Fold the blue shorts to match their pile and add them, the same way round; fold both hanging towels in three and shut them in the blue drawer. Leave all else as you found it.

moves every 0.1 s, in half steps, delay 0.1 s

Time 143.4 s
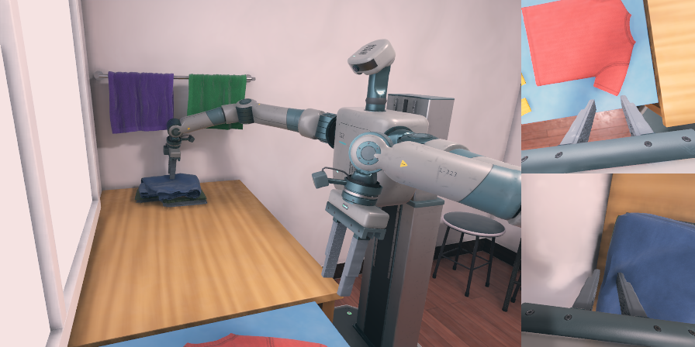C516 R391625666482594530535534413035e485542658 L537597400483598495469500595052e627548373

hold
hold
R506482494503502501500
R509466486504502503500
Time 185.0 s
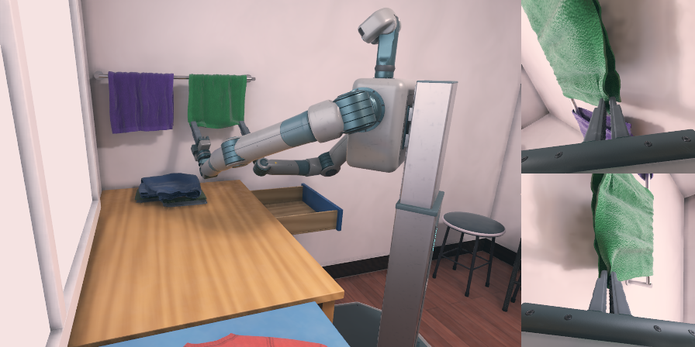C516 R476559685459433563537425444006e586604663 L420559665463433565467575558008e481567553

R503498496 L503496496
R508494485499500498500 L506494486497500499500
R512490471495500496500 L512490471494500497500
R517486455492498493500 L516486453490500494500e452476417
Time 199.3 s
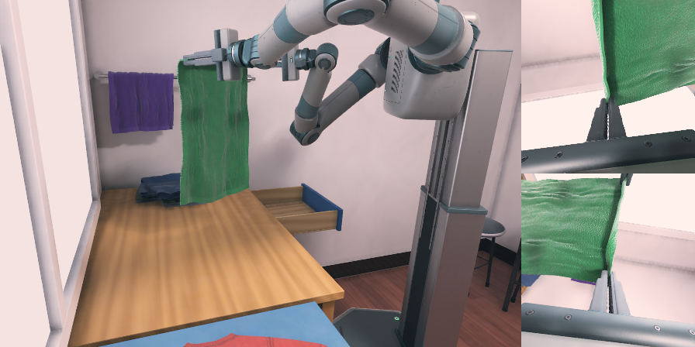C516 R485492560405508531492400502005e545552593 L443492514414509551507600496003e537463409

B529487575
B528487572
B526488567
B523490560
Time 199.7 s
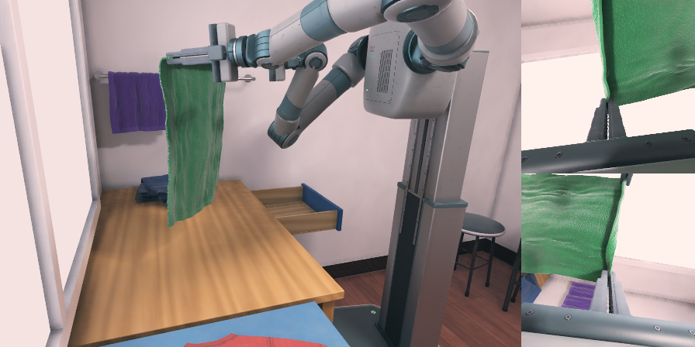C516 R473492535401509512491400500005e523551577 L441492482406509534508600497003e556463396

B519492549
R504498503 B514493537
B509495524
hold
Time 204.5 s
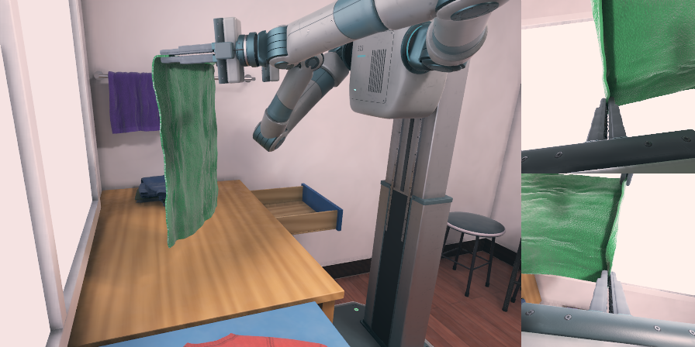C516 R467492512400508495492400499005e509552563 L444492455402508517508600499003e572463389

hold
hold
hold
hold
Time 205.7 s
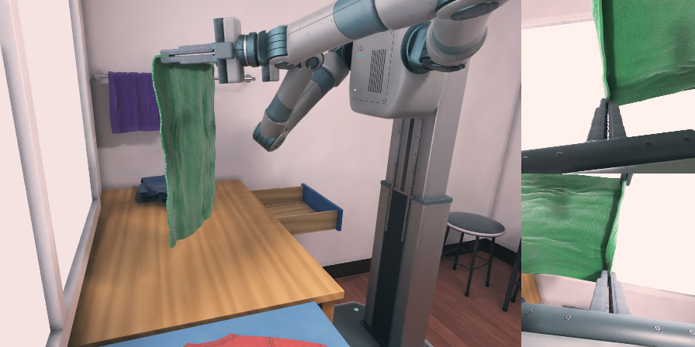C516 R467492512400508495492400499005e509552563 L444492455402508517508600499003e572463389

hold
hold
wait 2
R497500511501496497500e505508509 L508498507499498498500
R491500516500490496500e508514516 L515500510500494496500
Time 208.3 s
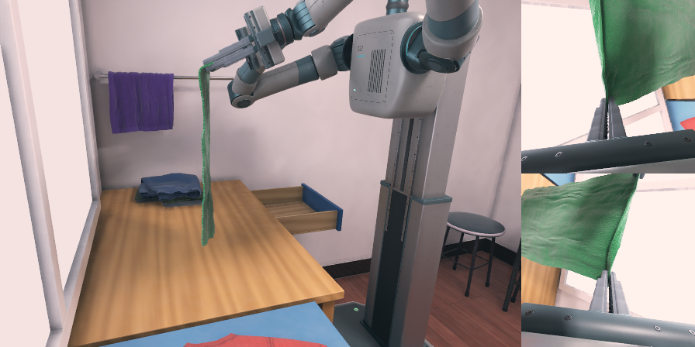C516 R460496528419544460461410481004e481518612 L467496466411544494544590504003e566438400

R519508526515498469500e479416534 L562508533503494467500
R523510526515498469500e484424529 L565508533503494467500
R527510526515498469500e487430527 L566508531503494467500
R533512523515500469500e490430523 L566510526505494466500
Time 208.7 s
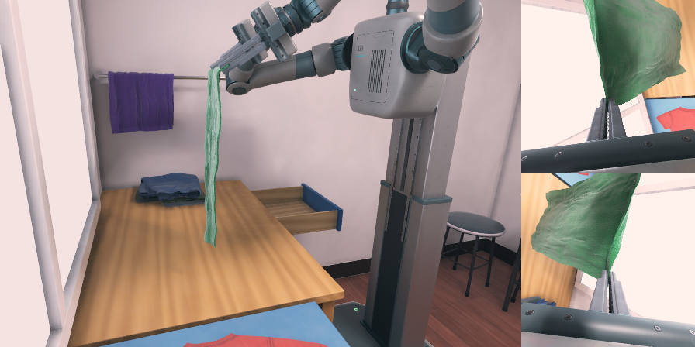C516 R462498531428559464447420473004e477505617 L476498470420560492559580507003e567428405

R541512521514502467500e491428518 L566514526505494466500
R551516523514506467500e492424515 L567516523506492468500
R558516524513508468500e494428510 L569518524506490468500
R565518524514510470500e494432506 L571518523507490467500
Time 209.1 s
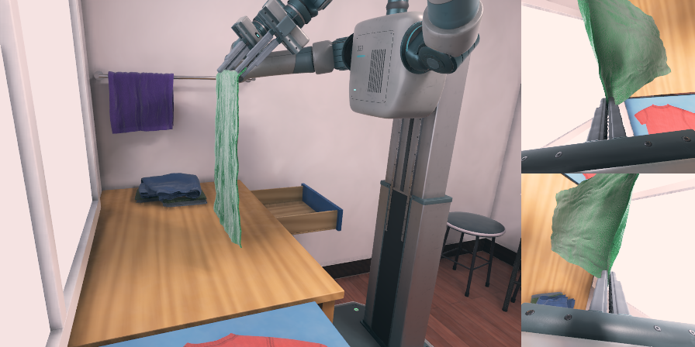C516 R468500535440574469434432468004e476493620 L487500474433574491573568511003e567421410

R568520525514510470500e496442500 L571518523507490467500
R570518526514510470500e496444497 L571518523508490468500
R571520523514510467500e499448498 L570522522508490468500e498498508
R571516523514510467500e501446502 L570520522508490468500e493492513
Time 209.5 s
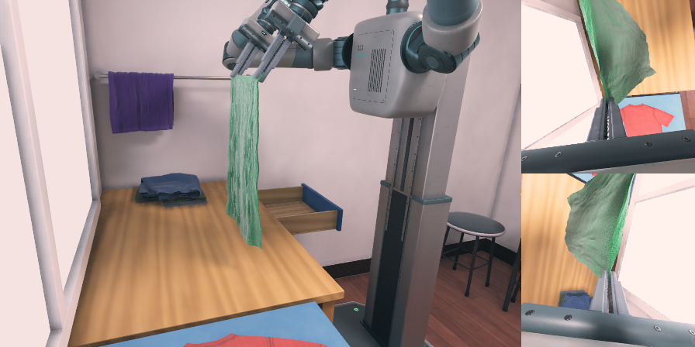C516 R479504539451585478422447467004e475482620 L498504478448585490583552518003e567417413

R569518523513510468500e503448505 L569518523507490467500
R566516522512510471500e504450507 L566516522506490469500
R561514522511510474500e505452509 L561514522506492472500
R555512518510508477500e504462507 L554512517506492477500
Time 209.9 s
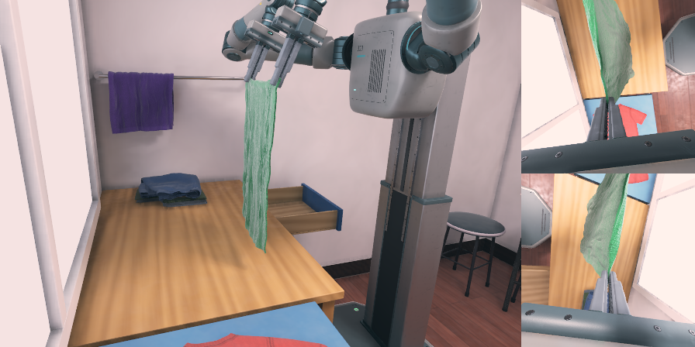C516 R490507542466593487412463469004e475472621 L509507482465593492590536525003e567415415

R546508514509506482500e503470505 L545508512504494482500
R530506509505504488500e504482503 L529506507
Re502492504 L516502505
R505498502501500497500
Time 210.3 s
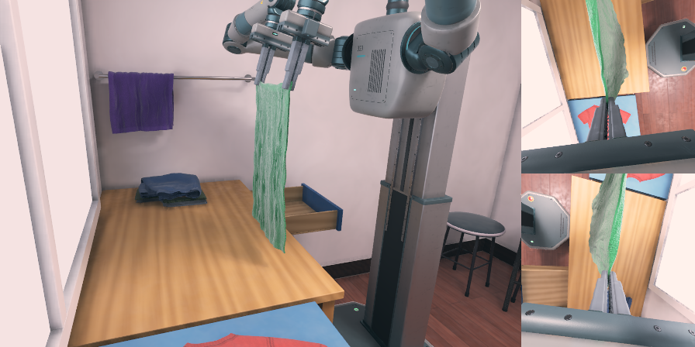C516 R498509545476597492408475471004e476466621 L517509484476597493592525529003e566415416

R503498501
L503498501
hold
hold
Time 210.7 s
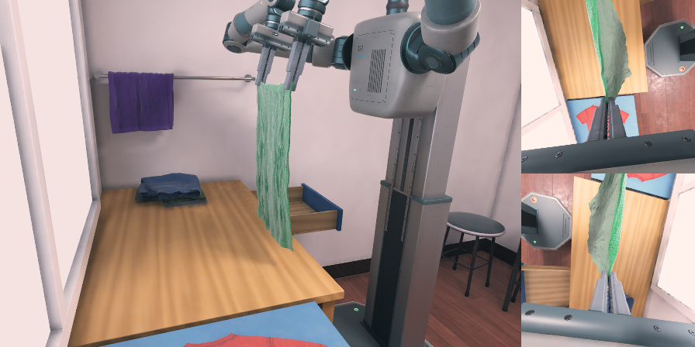C516 R498509545477597493407476471004e476465622 L517509484477597493592525529003e566415416

hold
R504498498 L503500496
R503498496
hold
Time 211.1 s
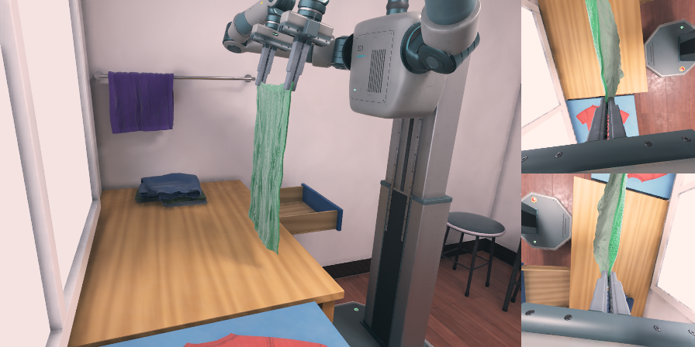C516 R498509545477597493407476471004e476465621 L517509484477597493592525529003e566415416

R504498498 L504498498
hold
hold
hold
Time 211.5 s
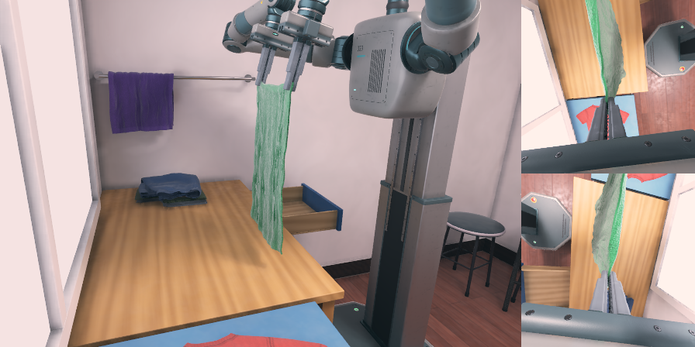C516 R498509544477597493407476471004e476465621 L517509483477597493592525529003e566415416

hold
hold
hold
hold
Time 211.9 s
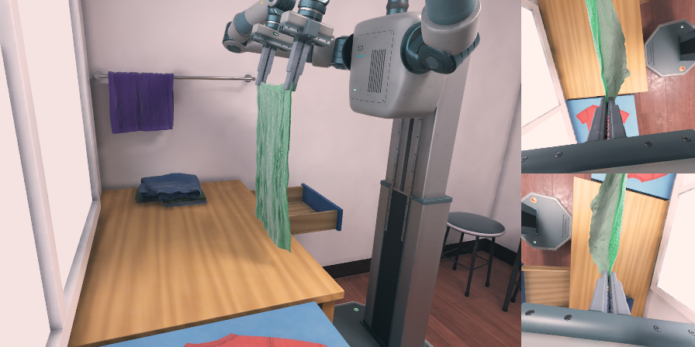C516 R498509544477597493407475471004e476465621 L517509484477597493592525529003e566415416

hold
hold
hold
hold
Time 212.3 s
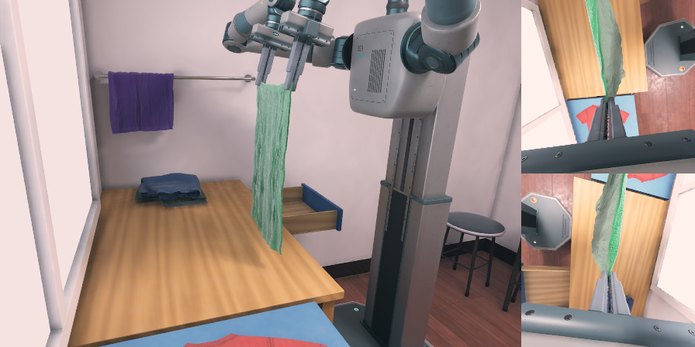C516 R498509544477597493407475471004e476465621 L517509483477597493592525529003e566415416

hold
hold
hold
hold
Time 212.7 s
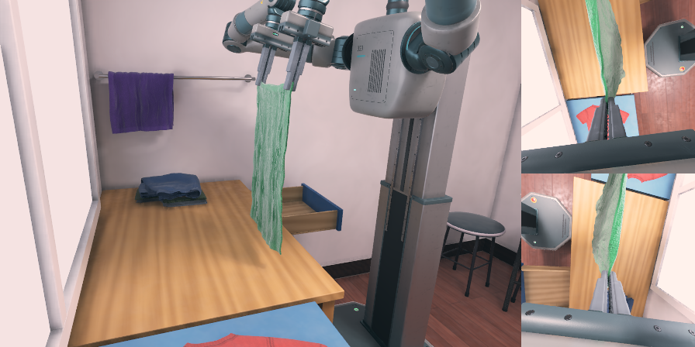C516 R498509544477597493407475471004e476465621 L517509484477597493592525529003e566415416

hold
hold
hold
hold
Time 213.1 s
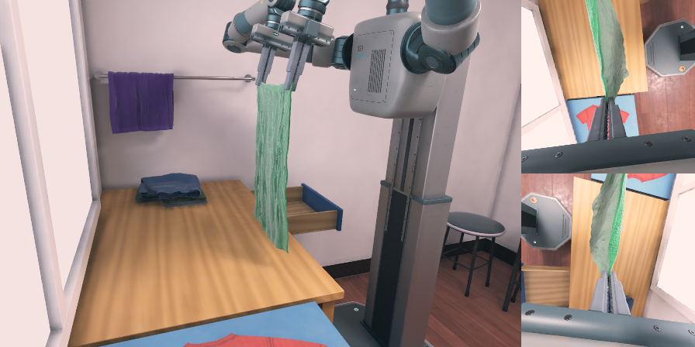C516 R498509544477597493407476471004e476465621 L517509484477597493592525529003e566415416

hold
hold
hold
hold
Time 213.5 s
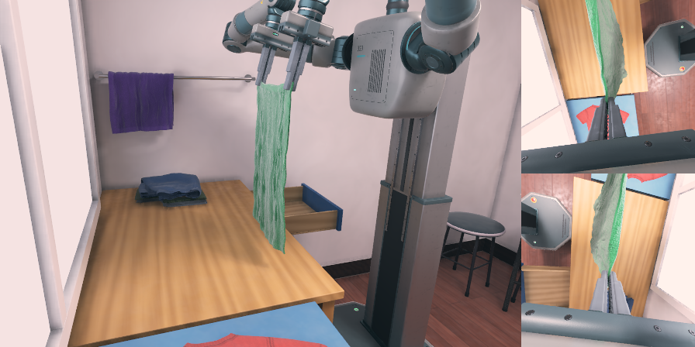C516 R498509544477597493407476471004e476465621 L517509484477597493592525529003e566415416

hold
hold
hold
R503516501e501500511 L503516501
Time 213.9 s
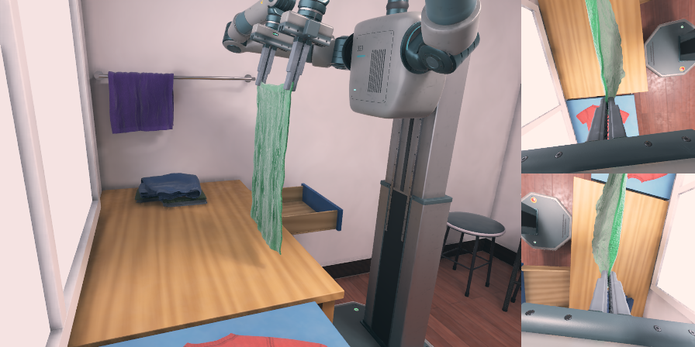C516 R498509544477597493407475471004e476465621 L517509484477597493592525529003e566415416

R501536502e504498516 L501536502
R496556500e506492524 L496556500499500498500
R487566498e503508523 L487566498
R474572493e500530521 L474572493
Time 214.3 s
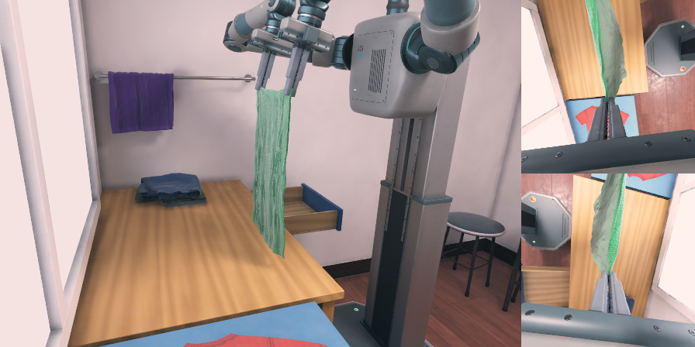C516 R498514544476597493407475471004e476465623 L517514484477597493593524529003e563417416

R460574489499500498500 L462574488
R450574486 L449574481
R442574481 L441574479
R437572479 L437572479
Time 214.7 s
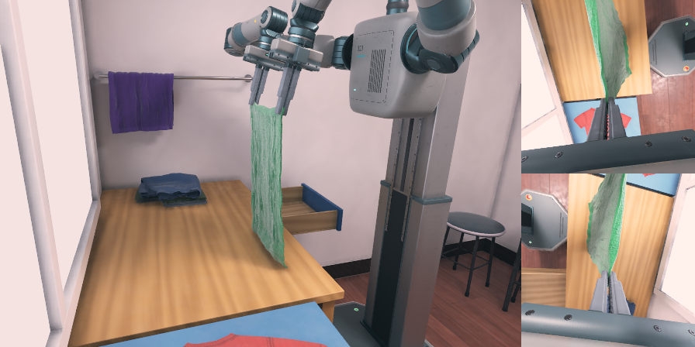C516 R492527542477597493407476471004e476471625 L511526482478597492593524529003e555425416

R434572478 L434572478
R432570479 L434570478e460556501
R432570479 L433570477e462556502
R432568479 L433570477e463556504
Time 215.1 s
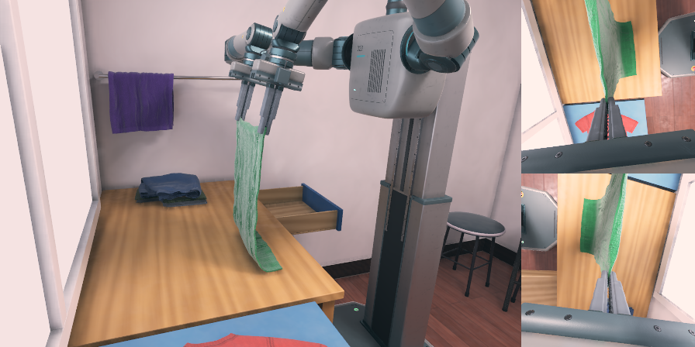C516 R481539539478597493407477471004e476480626 L500539478478597492593523529003e548435416

R432570479499500503500 L433570477499500503500e464558505
R431568477 L431570477e464558508
R431568477e501554486 L431568477e464558510
R431568477 L431568477e464560512
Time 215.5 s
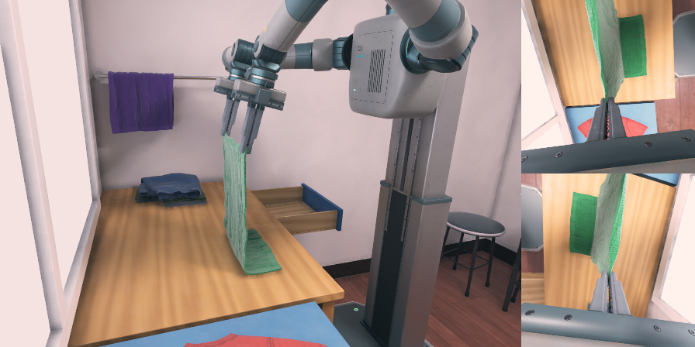C516 R469551535477597493407476471004e476487625 L488551475477597492593524529003e542444417

R431568477 L431568477499500503500e467560511
R431568477 L431568477e468562512
R433570477499500503500 L433568477500500504500e471576509
R431568476497500504500 L432568475e475588504
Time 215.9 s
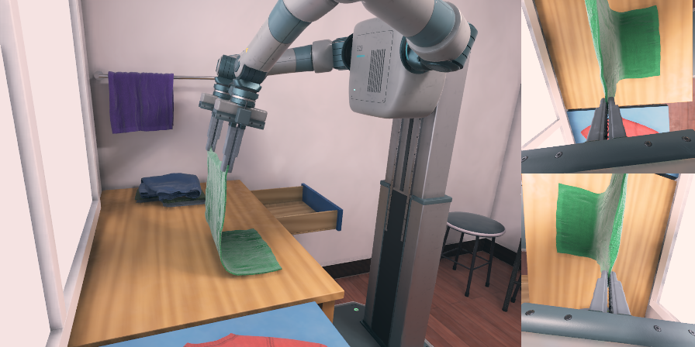C516 R457563532477597493407476471004e476495621 L476563471477597492593524529003e537453419

R431568476498500505500 L431570477498500505500e478588505
R429566477498502505500 L431568477499500507500e474576516
R431568476498502505500 L430568478498500508500
R431566476497500506500 L429566477
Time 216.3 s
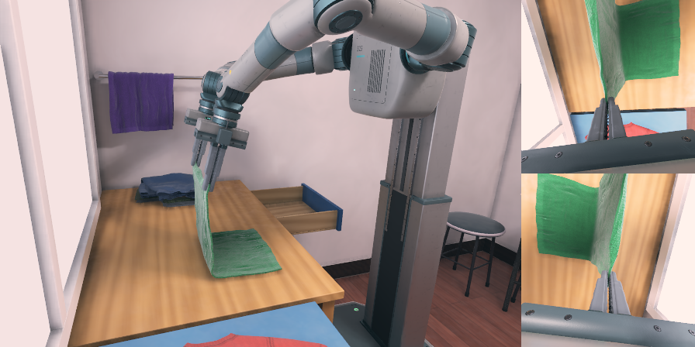C516 R445575528475596492408474471004e476501617 L464575467475597492592526529003e533467420

R431566476498500508500 L429568477497500506500
R429566477498500508500 L431566476498500508500
R431564476 L431564477
R436560477497500506500 L437560479499500507500
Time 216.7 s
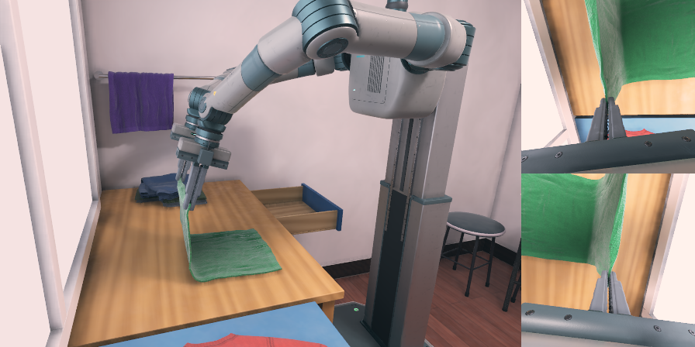C516 R433587524472596491409470471004e477507610 L452587463472596491591529528003e528477425

R441554479497500506500 L441556482499500507500
R450548483 L449548484
R458538484498502505500 L457538487498500505500e485548535
R472522490 L473522492e489532526
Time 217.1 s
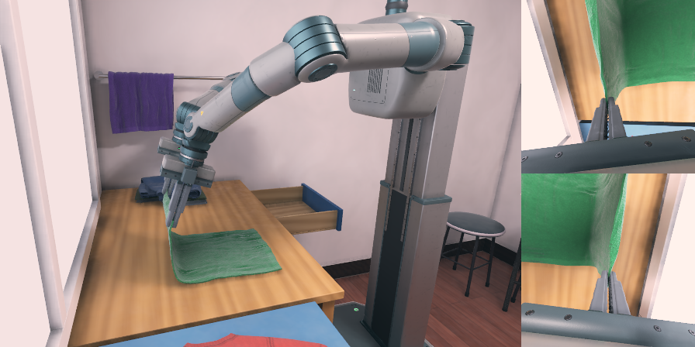C516 R423596521470595490410468471004e478513603 L442596460470595490591532528003e525488430

R488510495 L488510495e493516517
hold
hold
hold
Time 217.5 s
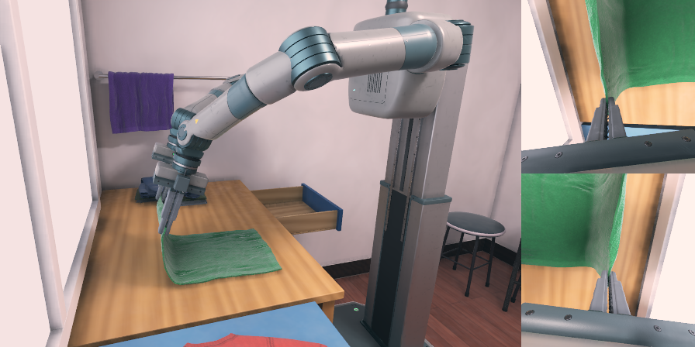C516 R419601520468594490410466472004e479514600 L438601459468594490590533528003e524491433

hold
hold
hold
hold
hold
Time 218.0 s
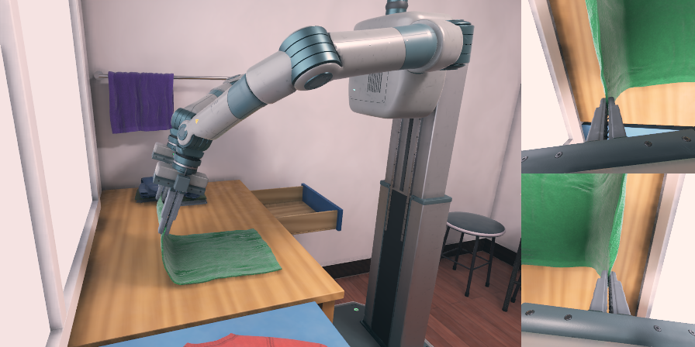C516 R419601520468594490410466472004e479514600 L438600459468594490590534528003e524491433

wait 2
R503498501 L505498502
R514502504497500504500 L514502504499498503500
R524506507497500506500 L525506509497498506500
R537510514497500511500 L537510514497498511500e511508483
R543512518496500514500 L545514517496500514500e521524471
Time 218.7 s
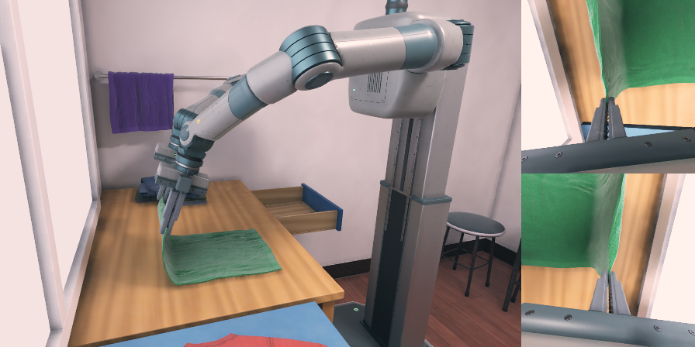C516 R420601520467594489411465472004e479515602 L439601459467594489589535528003e524490432

R551518519497500515500e510520540 L552520518495500516500
R553524519495500516500e513524541 L555524518495500516500
R552530518493500517500 L553528519494500519500
R553536519493500517500 L553534519494500519500
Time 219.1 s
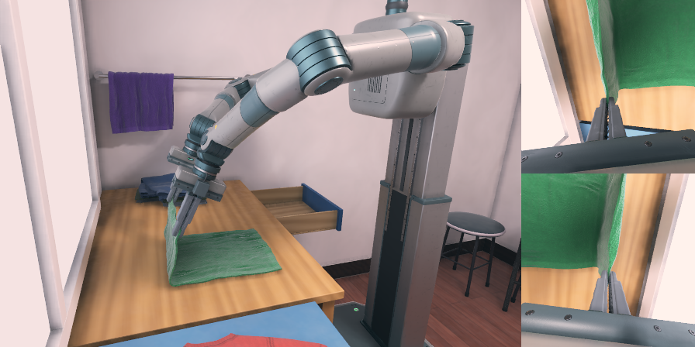C516 R428604523459590487414457473004e480518609 L447604462459590487586543527003e528493427

R555540518494500519500 L553538519494500519500
R552540518494500519500 L552540518494500519500
R551540516494500519500 L551542516494500519500
R549542515494500519500 L550544514494500519500
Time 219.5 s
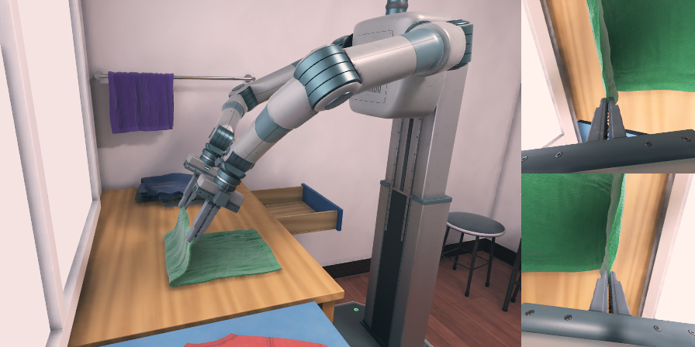C516 R436611526450585484419448475004e484525615 L455610465450585484581553526003e532501424

R549546515492500520500 L549546515494500519500
R546548514493500522500 L545548517494500519500
R544550515493500522500 L544550515494500519500e520568512
R541550514494500519500 L541550514494500519500e521568514
